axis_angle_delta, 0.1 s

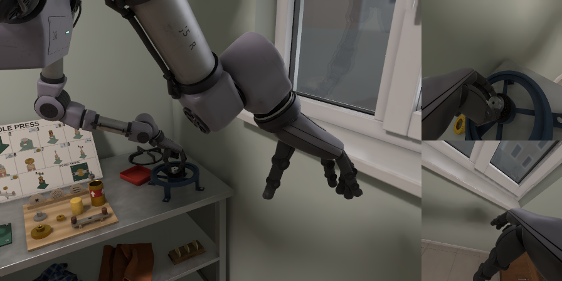R 487 -386 411, 0 0 -100, 100 0 0, 96, tips 15 -12 123, 26 105 124, 5 106 125, -16 106 122, -40 102 103. L 341 383 87, 0 -1 -100, -98 -18 0, 25, tips 14 -28 124, 22 -66 125, 5 -68 126, -12 -42 56, -28 -39 51. Base. Camera 253 -793 674, 19 91 -37, 98 -21 -1

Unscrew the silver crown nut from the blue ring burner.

right position: 0.0 0.0 0.0
left position: 0.1 -0.2 -0.1; rotation: 0.03 0.00 1.00 24.5; gripper: 1.0; thumb: 0.2 -1.7 -0.4; index: -0.1 0.8 -0.2; middle: 0.0 0.9 -0.3; ring: 0.0 0.1 0.0; little: 0.0 0.0 0.0
base: 0.0 0.0 0.0
